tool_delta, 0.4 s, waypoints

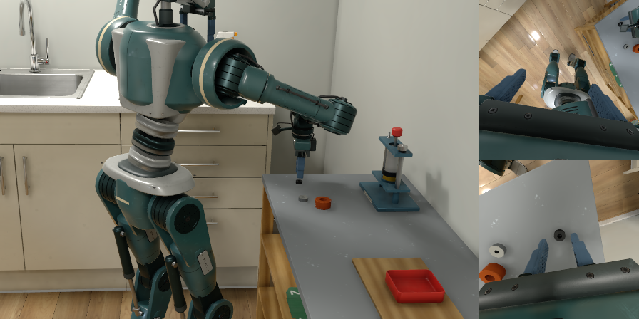R 222 765 1918, 0 100 0, 2 0 100, 40. L -119 356 1991, 0 100 0, 72 0 -69, 110. Base. Camera 1626, 1 36 93, 100 -4 0

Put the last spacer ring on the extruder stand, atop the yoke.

R499500527500500500497 L500500500 B500500500
